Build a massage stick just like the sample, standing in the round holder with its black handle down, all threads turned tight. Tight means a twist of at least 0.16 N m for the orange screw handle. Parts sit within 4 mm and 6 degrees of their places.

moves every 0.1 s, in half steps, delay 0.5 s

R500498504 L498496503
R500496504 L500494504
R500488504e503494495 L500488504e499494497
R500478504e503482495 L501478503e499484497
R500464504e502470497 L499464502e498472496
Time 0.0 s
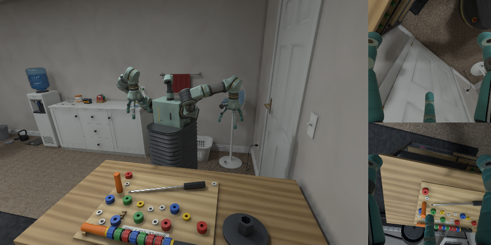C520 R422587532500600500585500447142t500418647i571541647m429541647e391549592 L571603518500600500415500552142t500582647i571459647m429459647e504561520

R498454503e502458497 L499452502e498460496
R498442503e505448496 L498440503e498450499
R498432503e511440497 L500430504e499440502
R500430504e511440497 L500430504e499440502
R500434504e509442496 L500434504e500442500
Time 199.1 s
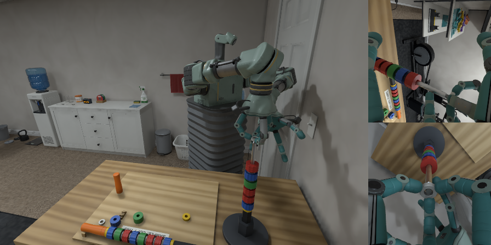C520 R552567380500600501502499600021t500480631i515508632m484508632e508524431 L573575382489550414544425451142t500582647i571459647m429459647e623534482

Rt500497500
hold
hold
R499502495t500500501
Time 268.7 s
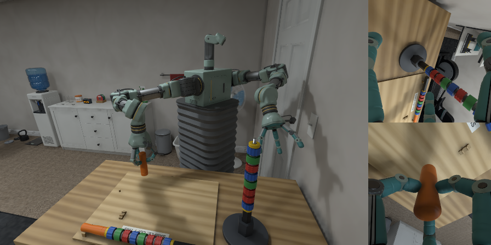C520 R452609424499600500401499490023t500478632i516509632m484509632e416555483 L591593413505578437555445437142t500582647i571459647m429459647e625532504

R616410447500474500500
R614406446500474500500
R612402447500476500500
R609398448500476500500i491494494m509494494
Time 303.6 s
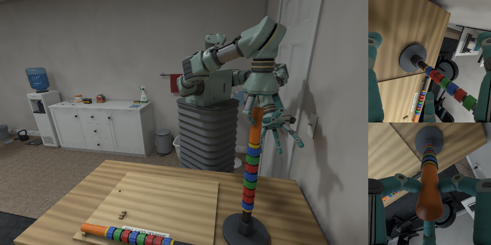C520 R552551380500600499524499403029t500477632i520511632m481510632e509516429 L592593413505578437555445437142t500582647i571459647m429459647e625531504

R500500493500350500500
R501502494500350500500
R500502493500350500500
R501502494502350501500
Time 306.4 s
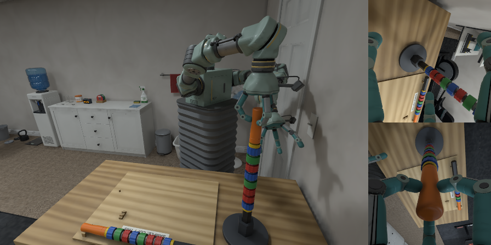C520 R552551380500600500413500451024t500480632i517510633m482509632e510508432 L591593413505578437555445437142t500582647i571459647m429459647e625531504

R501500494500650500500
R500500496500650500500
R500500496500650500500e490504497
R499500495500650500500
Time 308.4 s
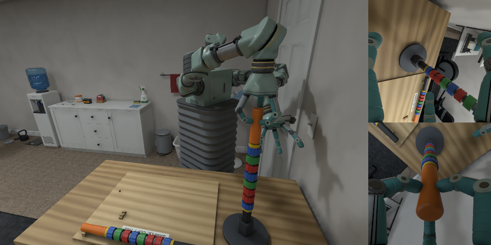C520 R552551380500600500600500494023t500480632i518509632m484509632e509513430 L591593413505578437555445437142t500582647i571459647m429459647e625531504

R501500494501606498500
R500500496501570498500
hold
R500500496500516500500
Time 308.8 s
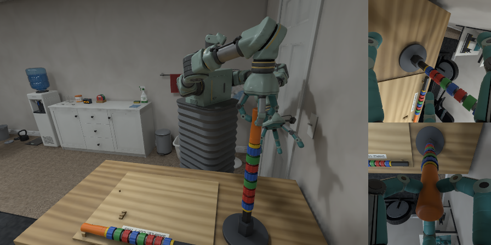C520 R552552380500600499558500418023t500480632i517509632m484509632e509515429 L591593413505578437555445437142t500582647i571459647m429459647e625531504

hold
hold
R501500494
hold
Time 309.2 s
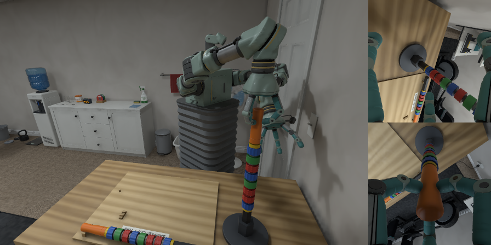C520 R552552380500600500509500400023t500480632i517509632m483509632e509516429 L591593413505578437555445437142t500582647i571459647m429459647e625531504

hold
R501500494500498500500t500503498i494497497m505497497
R501500494500494500500t500500501i499500500m501500500
R501500494500476500500t500499500i501501500m499501500
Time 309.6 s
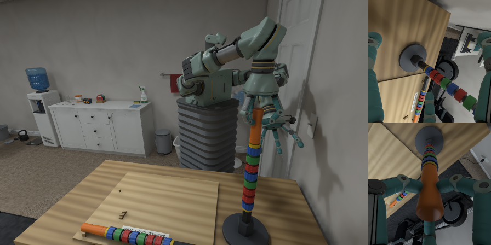C520 R552552380500600499502499400023t500480632i517509632m483509632e509516428 L591593413505578437555445437142t500582647i571459647m429459647e625531504

R500500496500454500500t500497500i502501500m498501500
R500502496502422501500t500496499i503501499m497502499
R500502496502394501500
R500502493502376501500t500499500
R501502494500368500500i501501500m499501500
R500502493500366500500
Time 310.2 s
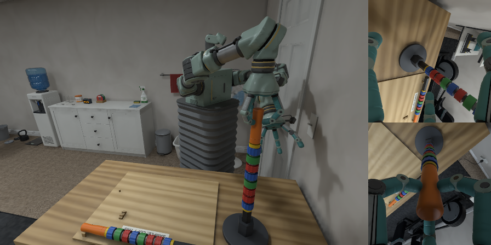C520 R552551380500600499506499400025t500479633i518510633m482510633e509516429 L591593413505578437555445437142t500582647i571459647m429459647e625531504

R501502494500368500500t500505500i496499500m503499500
R500502493500382500500i496498500
R501502494500404500500t500504500i496498500m504498500
R501502494500438500500t500501500i496498500m500500501
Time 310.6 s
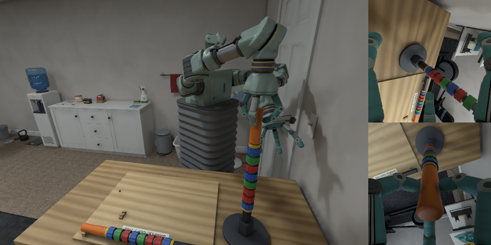C520 R552551380500600500551500414032t500476632i521511632m480511632e509515429 L592593413505578437555445437142t500582647i571459647m429459647e625531504

R501502494502474501500t500501499i497498498m503499499
R500502493502512501500t500505496i492494494m509496494
R500502493502546501500t500510494i488492491m515492490
R501500494500580500500t500510494i487492491m514492490
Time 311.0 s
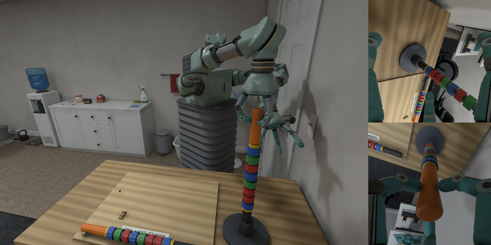C520 R552551380500600499594499467027t500479632i519511632m481511632e508514429 L591593413505578437555445437142t500582647i571459647m429459647e625531504

R500500496500606500500m513492491
R500500496500622500500
R500500496500630500500
R501500494500634500500m512492491
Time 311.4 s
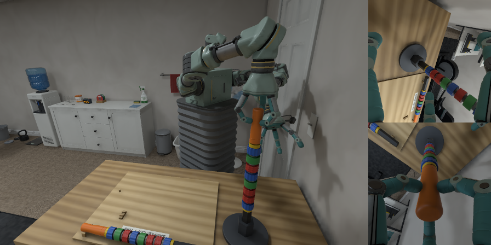C520 R552552380500600500599500488023t500480632i517510632m483510632e509513430 L591593413505578437555445437142t500582647i571459647m429459647e625531504

R501500494498632499500
R501500494498616499500
R501500494498594499500
R501500494500562500500
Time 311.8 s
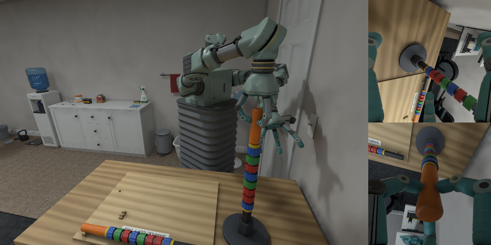C520 R552552380500600500584500446023t500481632i517509632m483510631e509514429 L591593413505578437555445437142t500582647i571459647m429459647e625531504

hold
hold
R500498496500504500500
hold
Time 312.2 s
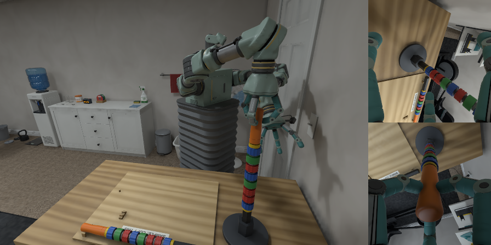C520 R552552380500600499523500403023t500481631i517509632m483510631e509516429 L592593413505578437555445437142t500582647i571459647m429459647e625531504

hold
hold
Rt500505497i493496496m506495496
R501498494500494500500t500500499i499500500m501500500
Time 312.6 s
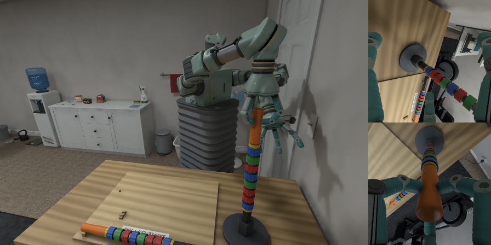C520 R552552380499600500503500400023t500481631i517509632m483510631e509516429 L591593413505578437555445437142t500582647i571459647m429459647e625531504

R501498494500476500500t500498500i501501500m499501500
R501500494500450500500t500497500i502501500m498501500
R501502494500416500500i502501499m498501499
R501502494500388500500
R499502495502370501500t500499500
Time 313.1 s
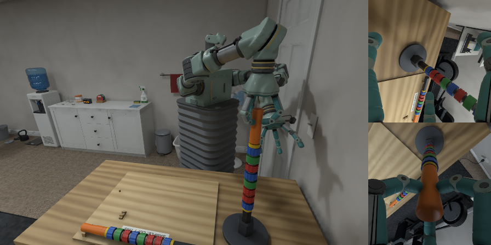C520 R552552380500600500503500400023t500481632i517509632m483510632e509516429 L592593413505578437555445437142t500582647i571459647m429459647e625531504

R499502495502360501500i501501500
R499502495502358501500i501501501m499500501
R501502494500360500500t500504501i497499501m502498501
R501502494500376500500t500505501i497498501m503498501
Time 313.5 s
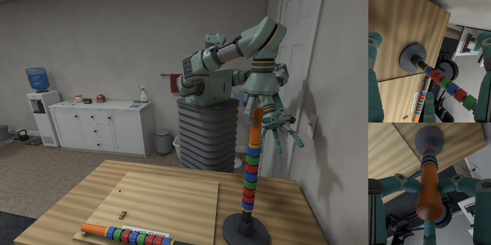C520 R552551380500600499530499405029t500477632i519511632m481512632e509515429 L591593413505578437555445437142t500582647i571459647m429459647e625531504

R501502494500398500500i496497500m504498500
R501502494500434500500t500499500i500499500m501500500
R501502494500470500500t500503497i494496496m506497496
R501502494500512500500t500508495i489493492m512494492
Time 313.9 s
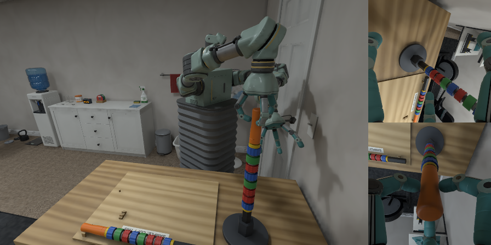C520 R552551380500600499586500449031t500477632i520512632m480512632e508514429 L592593413505578437555445437142t500582647i571459647m429459647e625531504

R500502493500548500500t500511493i485491489m515492489
R500500493500584500500t500508495i489493492m512494492
R501500494501612498500t500506496i491495494m509495494e499508497
R501500494501630498500
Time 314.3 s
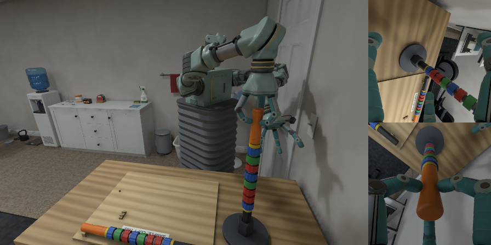C520 R552551380501600499600499499026t500479633i518511633m481510633e508513430 L591593413505578437555445437142t500582647i571459647m429459647e625531504

R501500494501640498500
R500500496500642500500
R500500496500640500500
R500500496500624500500
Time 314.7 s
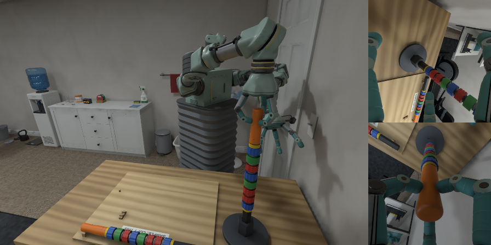C520 R552552380500600499594500467023t500481632i517509632m483510632e508514429 L591593413505578437555445437142t500582647i571459647m429459647e625531504

R501500494500600500500
R501500494500566500500
hold
hold
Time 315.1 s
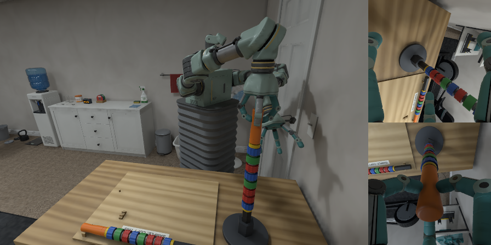C520 R552552380500600499555499417023t500481632i517509632m483510632e509515429 L591593413505578437555445437142t500582647i571459647m429459647e625531504

hold
hold
hold
Rt500503498i495498497m504497497
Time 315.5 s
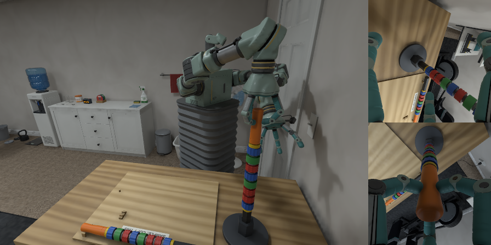C520 R552552380500600499504499400023t500481632i517509632m483510632e509517429 L592593413505578437555445437142t500582647i571459647m429459647e625531504

R500498496500494500500t500499500i499500500m501500500
R500498496500476500500t500498500i501501500m499501500
R500500496500452500500t500497500i502501500m498501500
R500500493502418501500i502501500
R500502493502388501500m499501500
R501502494502368501500
R501502494500360500500t500499500i501501500
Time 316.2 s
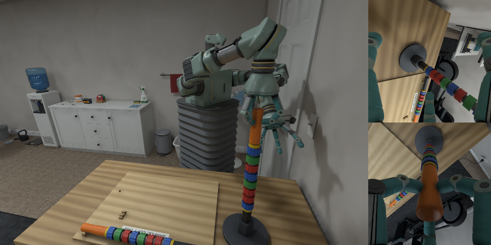C520 R552552380500600499503499400024t500480632i517509632m482510632e509517429 L591593413505578437555445437142t500582647i571459647m429459647e625531504

R501502494500358500500i501501500m499501500
R500502493500356500500t500499501i501501500
R500502493502356501500
R501502494502356501500
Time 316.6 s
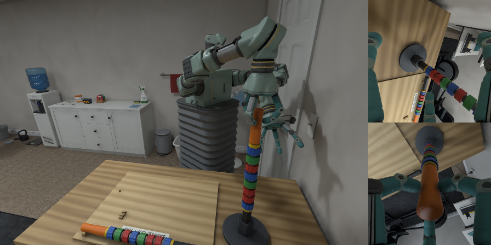C520 R552551380500600499537499407029t500477632i520511632m480511632e509516429 L591593413505578437555445437142t500582647i571459647m429459647e625531504

R501502494502356501500
R501502494500356500500
R501500494500356500500
R501500494500356500500
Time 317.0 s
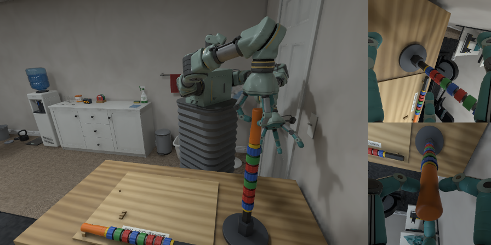C520 R552551380500600499594499466032t500476632i521512632m479512632e508514430 L592593413505578437555445437142t500582647i571459647m429459647e625531504

R500502493500356500500
R500502493502356501500
R501502494500356500500
R501500494500358500500t500505500i496498500m503498500
